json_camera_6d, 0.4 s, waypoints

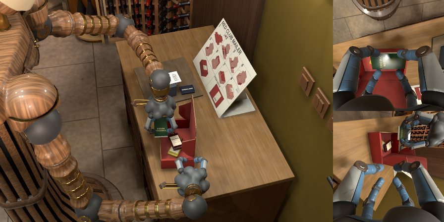R 95 222 1599, 0 -34 94, 70 -67 -25, 45, tips 0 -33 179, 33 0 178, 0 32 179, -33 0 179. L -25 59 1776, 0 64 77, -73 -53 44, 74, tips 0 46 177, 47 1 178, -1 -47 177, -46 -1 177. Base. Camera 2329, 0 -64 -77
{"right": {"position": [0.095, 0.222, 1.599], "rotation": [-0.710, -0.661, -0.241, 0.704, -0.667, -0.245], "gripper": 0.045, "thumb": [0.000, -0.033, 0.179], "index": [0.033, 0.000, 0.178], "middle": [0.000, 0.032, 0.179], "ring": [-0.033, 0.000, 0.179]}, "left": {"position": [-0.025, 0.059, 1.776], "rotation": [-0.685, 0.560, -0.467, -0.729, -0.526, 0.438], "gripper": 0.074, "thumb": [0.000, 0.046, 0.177], "index": [0.047, 0.001, 0.178], "middle": [-0.001, -0.047, 0.177], "ring": [-0.046, -0.001, 0.177]}, "base": [0.000, 0.000, 0.000]}

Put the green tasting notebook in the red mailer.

{"right": {"position": [0.095, 0.222, 1.599], "rotation": [-0.709, -0.662, -0.243, 0.705, -0.663, -0.251], "gripper": 0.045, "thumb": [0.000, -0.032, 0.179], "index": [0.033, 0.000, 0.178], "middle": [0.000, 0.032, 0.179], "ring": [-0.032, 0.000, 0.179]}, "left": {"position": [0.030, 0.098, 1.771], "rotation": [-0.724, 0.531, -0.441, -0.690, -0.554, 0.467], "gripper": 0.071, "thumb": [0.000, 0.045, 0.177], "index": [0.045, 0.000, 0.177], "middle": [0.000, -0.046, 0.177], "ring": [-0.045, 0.000, 0.177]}, "base": [0.000, 0.000, 0.000]}
